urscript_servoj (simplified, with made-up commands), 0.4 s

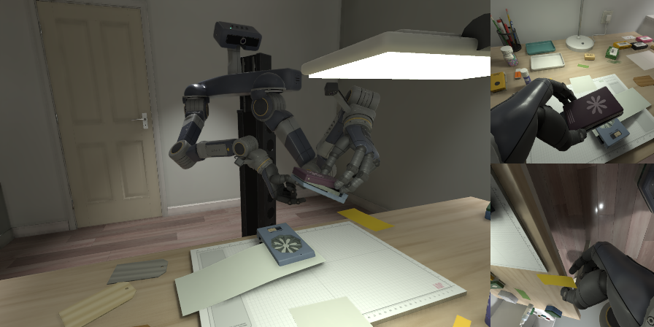R joints -40 56 -62 65 53 -48 173, 227 428 787, -16 98 -7, 1 -7 -100, 15, tips 15 26 124, 15 68 126, 6 43 74, -10 40 66, -21 39 60. L joints 91 45 -25 96 55 -94 27, 367 568 882, 47 -40 -79, -59 -81 5, 49, tips 17 -16 124, 24 -80 125, 6 -80 125, -10 -43 56, -22 -42 51. Torso joints 424. Camera 861 749 1024, -75 -63 -20, -64 77 -3
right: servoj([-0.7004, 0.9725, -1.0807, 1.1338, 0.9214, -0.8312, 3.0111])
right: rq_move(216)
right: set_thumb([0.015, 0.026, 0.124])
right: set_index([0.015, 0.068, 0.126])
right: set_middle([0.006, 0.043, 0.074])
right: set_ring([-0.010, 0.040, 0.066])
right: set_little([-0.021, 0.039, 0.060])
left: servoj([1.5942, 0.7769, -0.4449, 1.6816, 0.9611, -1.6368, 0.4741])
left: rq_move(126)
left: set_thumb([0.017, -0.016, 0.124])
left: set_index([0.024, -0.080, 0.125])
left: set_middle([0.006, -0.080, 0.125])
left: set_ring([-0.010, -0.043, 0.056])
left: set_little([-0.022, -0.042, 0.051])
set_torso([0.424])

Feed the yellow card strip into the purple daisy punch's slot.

right: servoj([-0.9419, 0.9111, -0.9458, 0.9210, 0.8253, -0.6910, 2.9997])
right: set_index([0.014, 0.068, 0.125])
right: set_middle([0.006, 0.044, 0.074])
right: set_ring([-0.010, 0.040, 0.067])
left: servoj([1.5825, 0.8667, -0.5595, 1.6904, 0.7302, -1.6447, 0.4751])
left: rq_move(165)
left: set_thumb([0.020, -0.059, 0.109])
left: set_index([0.022, -0.056, 0.121])
left: set_middle([0.006, -0.057, 0.118])
left: set_ring([-0.010, -0.044, 0.056])
left: set_little([-0.021, -0.041, 0.052])
